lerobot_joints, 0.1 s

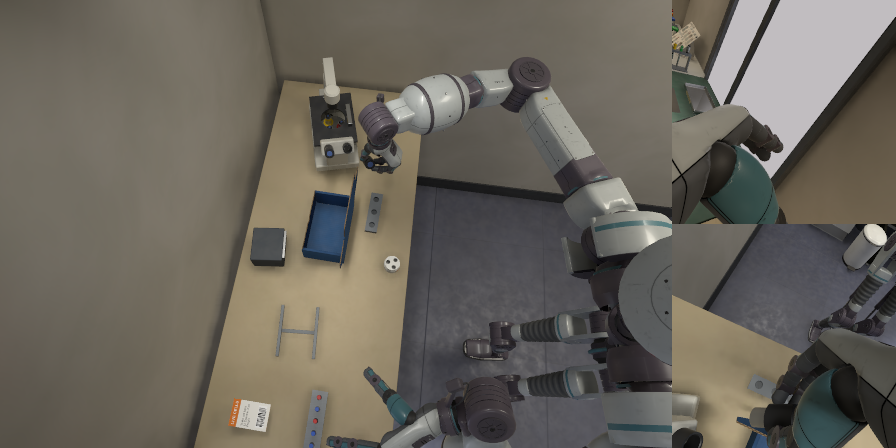R joints 115 74 -86 101 94 -102 -137, 633 -534 310, 48 -18 -86, -83 22 -51, 25, tips 22 35 153, 34 79 154, 9 81 155. L joints 83 35 -29 133 20 -115 120, 690 180 576, 78 -42 -47, -47 -88 2, 119, tips 21 14 152, 30 -130 154, 6 -130 154. Torso joints 491. Base. Camera 709 177 1518, 2 -38 -92, -100 -2 -2
{"right_j1.pos": 114.7, "right_j2.pos": 74.2, "right_j3.pos": -86.5, "right_j4.pos": 100.5, "right_j5.pos": 94.3, "right_j6.pos": -102.5, "right_j7.pos": -136.9, "right_grip.pos": 21, "right_thumb_x.pos": 21.6, "right_thumb_y.pos": 35.0, "right_thumb_z.pos": 153.0, "right_index_x.pos": 33.5, "right_index_y.pos": 78.8, "right_index_z.pos": 154.4, "right_middle_x.pos": 9.2, "right_middle_y.pos": 81.2, "right_middle_z.pos": 154.6, "left_j1.pos": 83.2, "left_j2.pos": 34.9, "left_j3.pos": -29.0, "left_j4.pos": 133.1, "left_j5.pos": 19.8, "left_j6.pos": -115.0, "left_j7.pos": 120.1, "left_grip.pos": 100, "left_thumb_x.pos": 21.4, "left_thumb_y.pos": 13.6, "left_thumb_z.pos": 151.9, "left_index_x.pos": 29.9, "left_index_y.pos": -129.7, "left_index_z.pos": 153.6, "left_middle_x.pos": 5.8, "left_middle_y.pos": -130.2, "left_middle_z.pos": 154.5, "t1.pos": 491.0, "forward.pos": 0.0, "left.pos": 0.0, "turn_left.pos": 0.0}

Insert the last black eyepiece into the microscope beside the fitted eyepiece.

{"right_j1.pos": 112.3, "right_j2.pos": 70.0, "right_j3.pos": -86.7, "right_j4.pos": 89.6, "right_j5.pos": 94.0, "right_j6.pos": -102.9, "right_j7.pos": -143.2, "right_grip.pos": 8, "right_thumb_x.pos": 22.7, "right_thumb_y.pos": 52.9, "right_thumb_z.pos": 148.1, "right_index_x.pos": 31.9, "right_index_y.pos": 69.2, "right_index_z.pos": 151.6, "right_middle_x.pos": 8.8, "right_middle_y.pos": 71.6, "right_middle_z.pos": 151.3, "left_j1.pos": 82.4, "left_j2.pos": 35.1, "left_j3.pos": -29.0, "left_j4.pos": 133.1, "left_j5.pos": 19.6, "left_j6.pos": -114.5, "left_j7.pos": 120.3, "left_grip.pos": 100, "left_thumb_x.pos": 21.4, "left_thumb_y.pos": 13.6, "left_thumb_z.pos": 151.9, "left_index_x.pos": 29.9, "left_index_y.pos": -129.7, "left_index_z.pos": 153.6, "left_middle_x.pos": 5.8, "left_middle_y.pos": -130.2, "left_middle_z.pos": 154.5, "t1.pos": 494.4, "forward.pos": 0.0, "left.pos": 0.0, "turn_left.pos": 0.0}
